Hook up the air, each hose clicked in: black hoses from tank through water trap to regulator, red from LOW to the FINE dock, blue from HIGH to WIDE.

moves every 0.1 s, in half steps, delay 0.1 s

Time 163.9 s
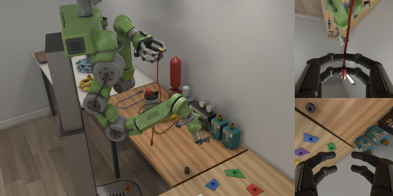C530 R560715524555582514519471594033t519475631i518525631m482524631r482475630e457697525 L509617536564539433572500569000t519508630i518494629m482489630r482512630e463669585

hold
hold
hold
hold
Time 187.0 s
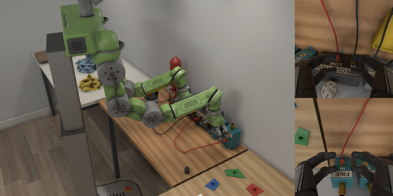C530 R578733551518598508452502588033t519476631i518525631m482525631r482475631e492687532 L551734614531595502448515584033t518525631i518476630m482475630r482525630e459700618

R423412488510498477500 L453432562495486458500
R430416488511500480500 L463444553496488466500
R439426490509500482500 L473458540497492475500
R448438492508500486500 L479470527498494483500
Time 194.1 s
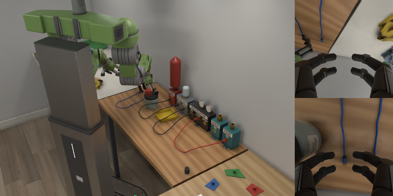C530 R492752700500600500438500578039t519473631i518528631m482528631r482472631e479678625 L438716716531576557416494554033t518525631i518476630m482475630r482525630e386705621

R501512498t500507500i500495500m500495500r500505500e501490506 Le497488495
R501528498500498500500
R501536498i500495500m500495500r500505500
R501538498502498501500t500500498i500496498m500496498r500504498
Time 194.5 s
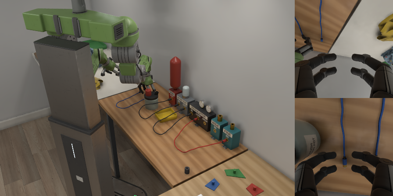C530 R492755700500600500437500578030t519478631i518524631m482524631r482476631e480676626 L438716716531576557416493554033t518525631i518476630m482475630r482525630e386703620

R502534501503498500500t500507496i500486493m500486493r500514493
R500528500t500501500i500498500m500499500r500502500
R500516497t500504498i500491497m500491497r500509497
Rt500497502i500505503m500505503r500495503
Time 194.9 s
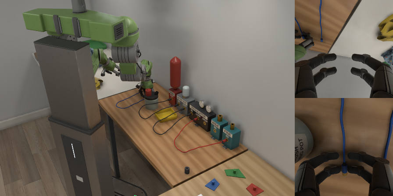C530 R492763700500600500436500577016t519483628i518515627m482515627r482485627e480677628 L438716716531576557416493554033t518525631i518476630m482475630r482525630e386703620

Rt500496502
R500500497t500495503i500506503m500506503r500493503
Rt500496503i500504502m500504502
Rt500503502i500499501m500499501r500501501
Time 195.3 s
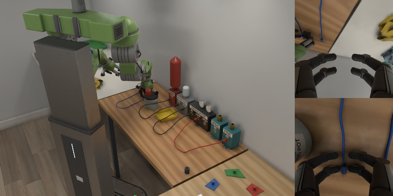C530 R492763701500600500436500577022t519480629i518518629m482519630r482481630e480677628 L438716716531576557416494554033t518525631i518476630m482475630r482525630e386703620

Rt500506501i500496501m500496501r500504501
hold
Rt500504500i500495500m500495500r500505500
Ri500495500m500495500r500505500
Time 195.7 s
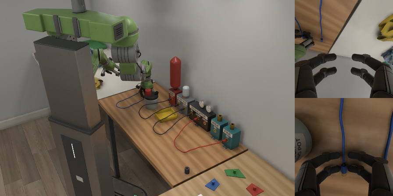C530 R492763701500600501436500577014t519486630i518516630m482516631r482484630e480677628 L438716716531576557416494554033t518525631i518476630m482475630r482525630e386703620

Rt500502500i500495500m500495500r500505500
Rt500502500i500496500m500500501r500500501
Rt500503500i500496500m500501500r500499500
Rt500503500i500496500
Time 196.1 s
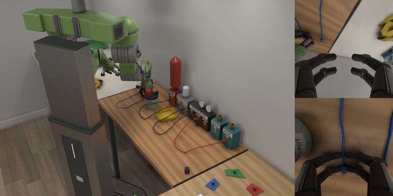C530 R492763701500600501436500577006t519488630i518510630m482513631r482486631e480677628 L438716716531576557416494554033t518525631i518476630m482475630r482525630e386703620

Rt500504500i500496500
Rt500503501i500496501
Rt500504500i500495500
Rt500504500i500495500
Rt500503497i500493496m500494497r500506497
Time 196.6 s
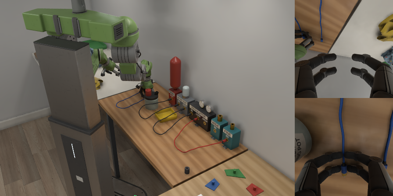C530 R492763701500600501436500577001t519491631i518508631m482514631r482485630e480677628 L438716716531576557416494554033t518525631i518476630m482475630r482525630e386703620

Rt500512491i500480486m500480488r500520488
Rt500520484i500471474m500471478r500529478
R499502494t500522482i500469471m500470475r500531475
R499492494i500469472
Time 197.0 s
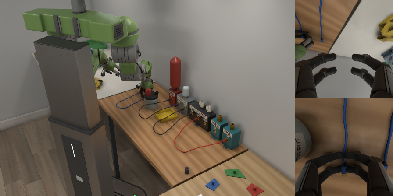C530 R492763701500600500436500577000t519492629i518507630m482511628r482488629e480677628 L438716716531576557416494554033t518525631i518476630m482475630r482525630e386703620

R498482496
R498470499
R500464497
R501468498
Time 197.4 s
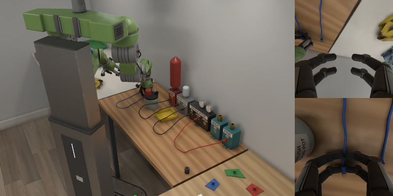C530 R492760701500600500436500577000t519493629i518507629m482511628r482488629e480677626 L438716716531576557416494554033t518525631i518476630m482475630r482525630e386703620

R501476498
R500486497
hold
hold
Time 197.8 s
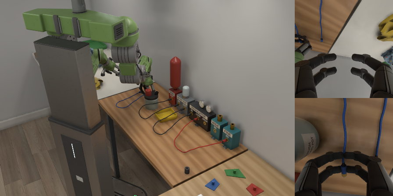C530 R492755700500600500436500577000t519493629i518507629m482511628r482488629e480677625 L438716716531576557416494554033t518525631i518476630m482475630r482525630e386703620

hold
hold
Ri500469472
Rm500470476
hold
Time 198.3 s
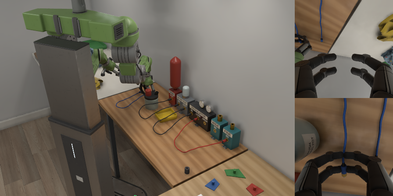C530 R492755700500600500436500577000t519493630i518507629m482511628r482488629e480677625 L438716716531576557416494554033t518525631i518476630m482475630r482525630e386703620

hold
R496484505502500501500 L501514498499500502500t500503500i500497500m500497500r500503500
R495464509504500501500 L504534498498500503500
R496438499513500500500 L508556499495500503500
R498418483520500501500 L516572500493500502500
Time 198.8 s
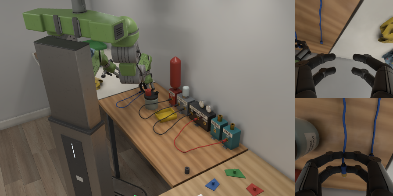C530 R491750702500600503436498577000t519493630i518507629m482511628r482488629e479676625 L439721716530578556416493554038t518527631i518473630m482473631r482527630e386704620

R499398469527500501500t499521482 L541576499490502500500i500499500
R501388463534500502500 L570570499490504497500
R506398457546500503500 L596548502491504495500
R512420456556498503500i500469472 L610522506489504494500
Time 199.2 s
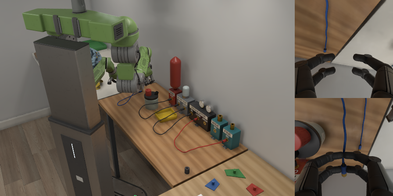C530 R491728696499596526436479574000t519493630i518506629m482511628r482488629e478681608 L450737717531581549417498556040t518528631i518472630m482472631r482528630e388704623

R517454460554498502500 L613512508479504504500
R518482468547500502500 L605510506468504515500
R515498478534500502500 L575510506459502526500
R511504486524500501500 L543514506456502534500
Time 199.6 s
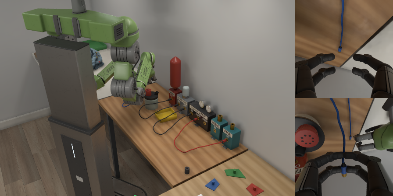C530 R495719690497580559437452561000t519493630i518506629m482511628r482488629e475689584 L473741719526591533418503557040t518528631i518472630m482472631r482528630e403700639

R503504492513500500500 L523520506460500535500
L514526501466500530500
L506530499475500521500
L501528498484500513500
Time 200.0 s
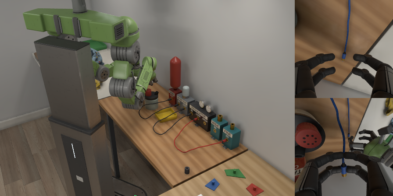C530 R496720689496576565437448557000t519493630i518506629m482511628r482488629e473692577 L477747719504600506418500557040t518528631i518472630m482472631r482528630e421688657

R500498497 L498518499492500507500
hold
hold
hold
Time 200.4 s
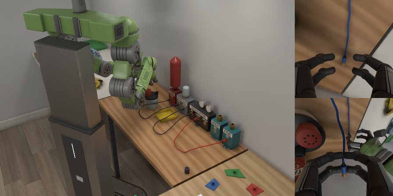C530 R496720689496576565437448557000t519493630i518506629m482511628r482488629e473692577 L477750719500600500418499557040t518528631i518472630m482472631r482528630e425683662

hold
Rr500531476
R497500500
hold
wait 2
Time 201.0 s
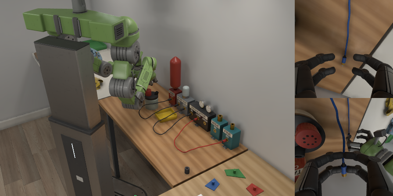C530 R495720689496576565437448557000t519493630i518506629m482511628r482488629e473692577 L477750719500600501418500557040t518528631i518472630m482472631r482528630e425683662

L496506499500504500500t500495500i500505500m500505500r500495500
Ri500469472 L496514499500510500500
L494522501500516500500t500496500i500505500m500505500r500495500
L494530501498518499500t500498500i500504500m500504500r500496500
L493540499498514499500t500498500
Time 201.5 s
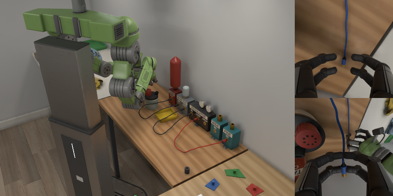C530 R495720689496576565437448557000t519493630i518506629m482511628r482488629e473692577 L477753719500600500422499562030t518523631i518477630m482477631r482523630e425683662

L496542499501510498500t500501500i500500501m500501500r500499500
L498536499t500498498i500507497m500507497r500493497
L498526499t500499500i500501500m500501500r500499500
L498512499t500497499i500505498m500505498r500495498
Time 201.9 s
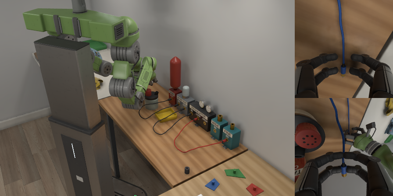C530 R495720689496576565437448557000t519493630i518506629m482511628r482488629e473692577 L476762719500600500427500568026t518522630i518480630m482480630r482520630e425682663

Lt500499501i500497502m500497502r500503502
Lt500500501i500497501m500497501
hold
Lt500498501i500502501m500502501r500498501
